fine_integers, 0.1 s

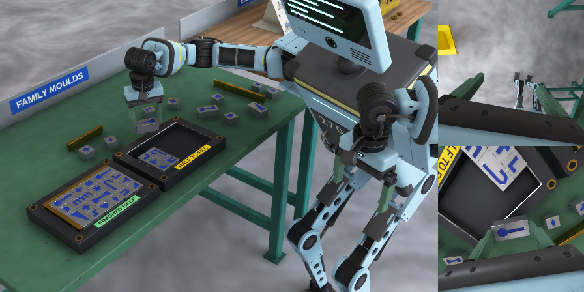R 528 -444 99, -1 0 -100, 96 -29 -1, 72. L 443 315 275, 0 0 -100, 0 -100 0, 110. Base. Camera 1199 830 997, -49 -66 -57, -80 60 0
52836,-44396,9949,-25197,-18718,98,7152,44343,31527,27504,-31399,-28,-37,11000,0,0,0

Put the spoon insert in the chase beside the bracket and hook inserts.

56269,-40852,9849,-22207,-22290,14,6149,44316,31564,27510,-31414,-28,-43,11000,-1,-8,3
